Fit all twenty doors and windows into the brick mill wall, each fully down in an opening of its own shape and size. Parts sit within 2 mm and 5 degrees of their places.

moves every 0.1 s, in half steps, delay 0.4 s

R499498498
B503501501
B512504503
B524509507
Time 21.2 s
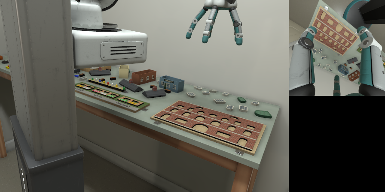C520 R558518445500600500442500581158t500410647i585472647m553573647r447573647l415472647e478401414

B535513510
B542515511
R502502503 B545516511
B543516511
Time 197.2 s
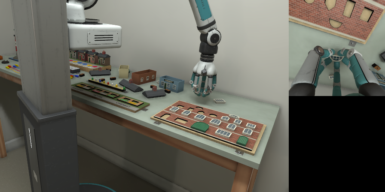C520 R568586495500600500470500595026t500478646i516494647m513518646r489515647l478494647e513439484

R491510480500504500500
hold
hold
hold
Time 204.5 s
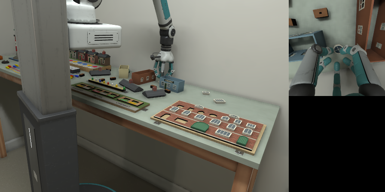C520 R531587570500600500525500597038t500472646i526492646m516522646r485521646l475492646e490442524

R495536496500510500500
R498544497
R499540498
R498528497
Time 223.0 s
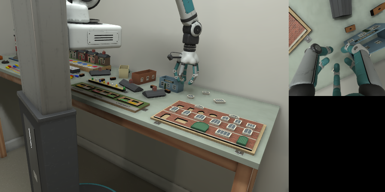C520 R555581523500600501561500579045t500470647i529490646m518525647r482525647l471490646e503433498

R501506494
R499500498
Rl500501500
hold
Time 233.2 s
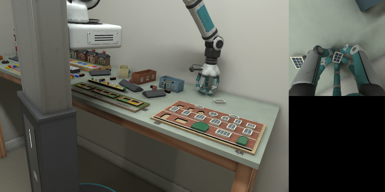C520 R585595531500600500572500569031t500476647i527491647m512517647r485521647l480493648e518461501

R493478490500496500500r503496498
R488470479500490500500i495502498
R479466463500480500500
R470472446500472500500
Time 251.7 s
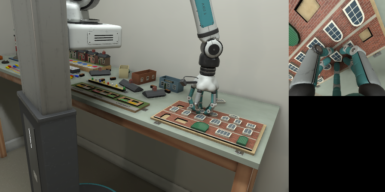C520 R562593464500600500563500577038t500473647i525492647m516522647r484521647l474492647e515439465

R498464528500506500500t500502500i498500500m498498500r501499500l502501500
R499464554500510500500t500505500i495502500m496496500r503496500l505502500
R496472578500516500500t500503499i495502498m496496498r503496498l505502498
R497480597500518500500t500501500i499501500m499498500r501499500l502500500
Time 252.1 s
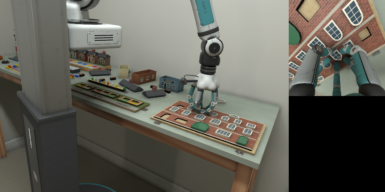C520 R562591464500600500563500577038t500473647i526492647m516522647r484522647l474492647e514438465

R497484604500520500500t500501499i499500499m499498499r501499499l502500499
R498486606500520500500t500504499i496501499m497496499r503497499l504501499
R497486604502520499500t500502500i499500500m500499500r501499500l501500500
R497488604503520501500t500502500i497501499m498497499r502497499l503501499
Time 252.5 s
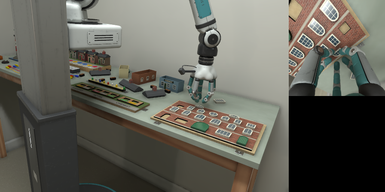C520 R562584478500600500570500571030t500477646i522493646m513518646r486518646l478493646e511434472

R497488604501520502500t500499501i501500501m501502501r499501501l499500501
R498488606500520500500
R498486606502520499500
R497486604502520499500l499500500
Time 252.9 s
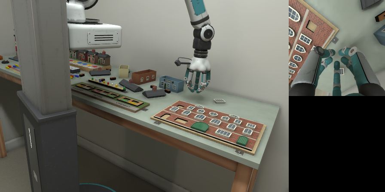C520 R562582498500600499579500561025t500479646i520494646m512516646r488517646l480493646e508433484

R497488604502520499500
R499496603501520502500
R499504600501520502500
R499522586502518499500
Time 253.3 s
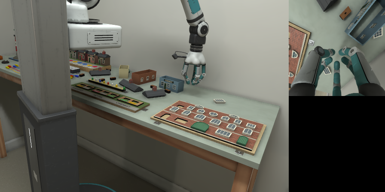C520 R561579524500600499588500547027t500478647i521494646m513518647r487517646l480493647e505435496

R499538572502514499500
R498546546502508499500
R499546523502504499500
R500534507
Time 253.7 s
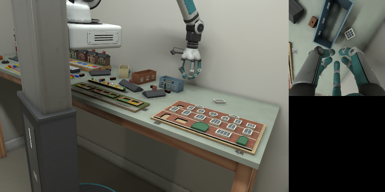C520 R561579544499600499594501535027t500478647i521494646m513518647r487518646l479493646e504440507

R500518500
hold
R501500497
hold
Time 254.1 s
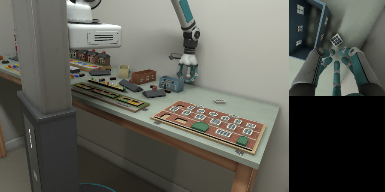C520 R561588555500600499596500528027t500478647i521494646m513518647r487518646l479493646e505450514

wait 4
R499498496
hold
hold
R501498497
hold
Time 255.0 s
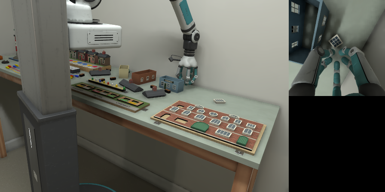C520 R561591556500600500596500528027t500478647i521494646m513518647r487518646l479493646e506452515

R501500497
R501508497
R501514497
R499516496
R499510498
R494504502
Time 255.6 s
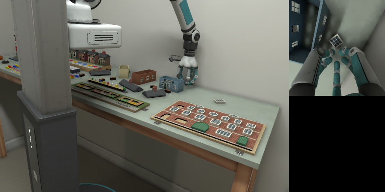C520 R561591555500600500596500528027t500478647i521494646m513518647r487518646l479493646e506452515

R488498508
R484498511
R481498515
R480498516
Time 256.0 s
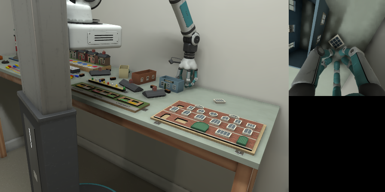C520 R561594555500600500596500528027t500478647i521494646m513518647r487518646l479493646e507455515

R481498518
R481498518
R480498516
R480496516
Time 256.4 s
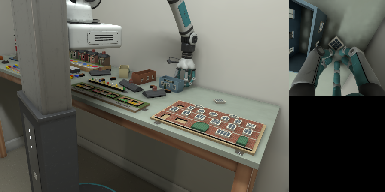C520 R558594558500600500596500528027t500478647i521494646m513518647r487518646l479493646e505454517

R480498516
R480498516
R481498515
R481498515
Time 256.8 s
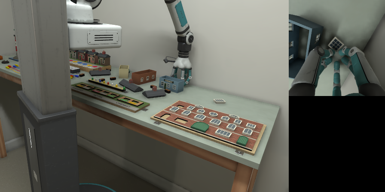C520 R554594562500600500596500528027t500478647i521494646m513518647r487518646l479493646e503454519

R481498515
R484498511
R490496507t500497500i503499500m502502500r498502500l497499500
R494488502t500494500i506498500m504505500r496505500l494498500
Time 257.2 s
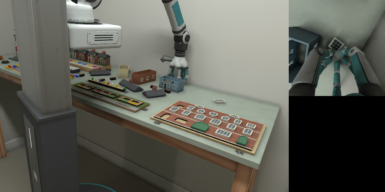C520 R550594566501600500596500528027t500478647i521494646m513518647r487518646l479493646e501453522

R496474498t500494500i506498500m504505500r496505500l494498500
R494458495501496502500r497504500
R489446495501490502500t500498500
R482446495500482500500
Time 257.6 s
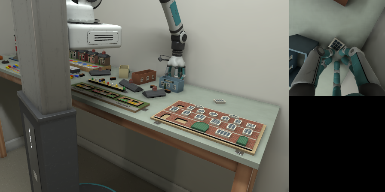C520 R547594569500600500596500528029t500478647i521493647m513518647r487518647l479493646e499453523

R478456500500474500500
R476474504500468500500
R476492507500464500500
R477508509500462500500
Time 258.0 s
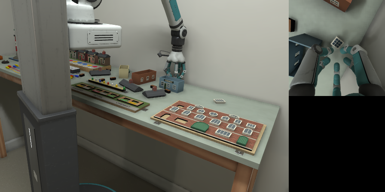C520 R545586569500600500595500531041t500472647i527492647m517523647r483523646l473491646e497447521

R479524508500466500500
R480540506500470500500
R485544506500476500500
R491534504500486500500
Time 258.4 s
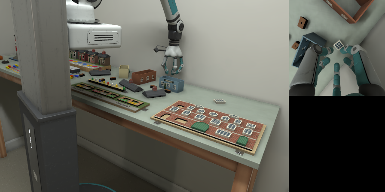C520 R541581570500600500586500552041t500471647i527492647m517523647r483523646l473491646e493442521

R496518501500492500500
hold
R499500496
hold
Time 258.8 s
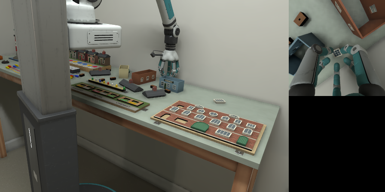C520 R537587572500600500573500568041t500471647i527492647m517523647r483523646l473491646e493446524

hold
R502498499500504500500t500499500i501499500m501501500r499501500l499499500
R503498498500508500500
R509498499500514500500t500499500
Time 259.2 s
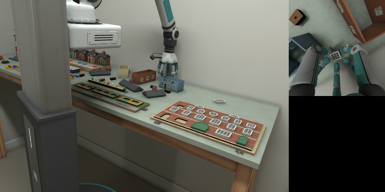C520 R536591573500600500569500572041t500471647i527492647m517523647r483523646l473491646e494448525

R513498498500518500500i501500500l499500500
R510498498500514500500
R506498498502508499500
R502498499502504499500
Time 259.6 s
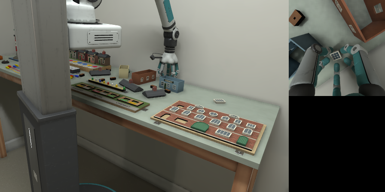C520 R536591573500600499572500569043t500470647i528491647m517524647r482524646l472491646e494448525

hold
hold
R501506497
R501514497
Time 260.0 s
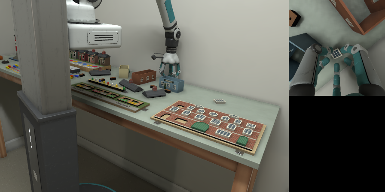C520 R538591573500600500578500563044t500470647i528491647m518524647r482524647l472491646e495449525

R501516497
R499514498t500502500i498500500m498498500r501499500l501501500
R498510497t500505500i495501500m497495500r503496500l504502500
Rt500505500m497495500
R501500497t500505500i495502500m496495500r503496500l505501500
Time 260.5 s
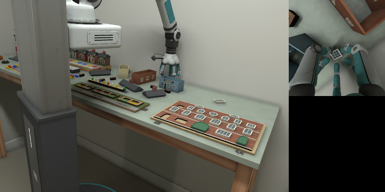C520 R539593573501600500578500562044t500470647i529491647m518524647r482524647l471491646e495450526

Rt500505500i495502500m496495500r503496500l505501500
Rt500501500i495502500m499499499r503496500l505501500
Rt500500499i495502500r503496500l500500499
Ri495502500r501500500l500500499
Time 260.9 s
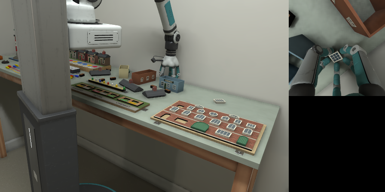C520 R538595573501600500578500562038t500473647i526491647m516521647r484522647l473492647e496452526

R499492498t500506498i496501498m495494498r503497498l506502498
R499480496i496501497m495493498r503496497l507502498
R500458493501502502500
R501440487501504502500r502496498
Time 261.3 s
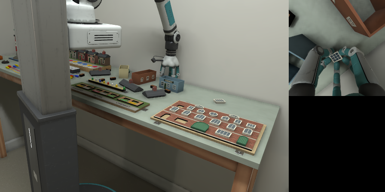C520 R539595573501600500578500562032t500475648i521493647m514520648r486518647l477493647e496452526

R501432473500510500500r501496498
R501434456500514500500
R504450432500522500500
R504470412498532501500
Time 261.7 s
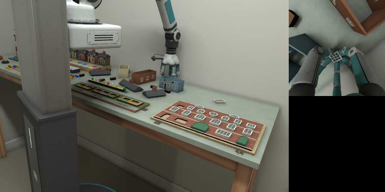C520 R539591573500600500578500562030t500476647i520494647m514519648r488518646l477493647e495449525

R506486396498536501500
R504496390500538500500
R505500387500540500500
R505500387500540500500
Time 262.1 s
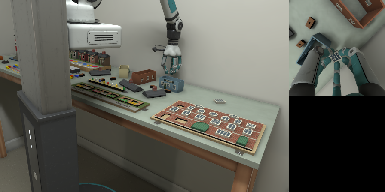C520 R539579566500600501583499556030t500476647i520494646m513519648r487517646l477493647e492437517

R506504389500538500500
R506510389498538501500
R506516389498538501500
R503518388499538498500i496499499m497494497r501496499
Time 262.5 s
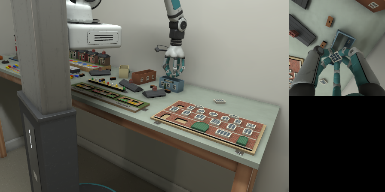C520 R540577541500600500596500527030t500476647i519494646m513519648r487517646l477493647e494430506

R503520388499540498500
R504520390500540500500
R506522389498538501500
R504522393498536501500
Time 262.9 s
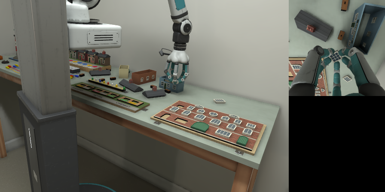C520 R541579518500600501600500499030t500476647i519494646m513519648r487517646l477493647e498427495

R502524408499532498500
R503524427499526498500
R501520456498516501500
R501512480t500503499i498502499m497497499r502498499l503501499
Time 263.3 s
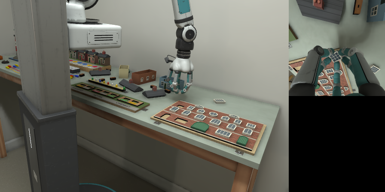C520 R543584494500600501595500470030t500476647i519493647m514518647r487517647l477493647e503428483

R499504496499502498500r502499499
Rt500500501i500502501m500501502r501500501l500500502
Rt500502502i498501502m499499502r502499502l501500502
Ri497501501m498498501l502501501
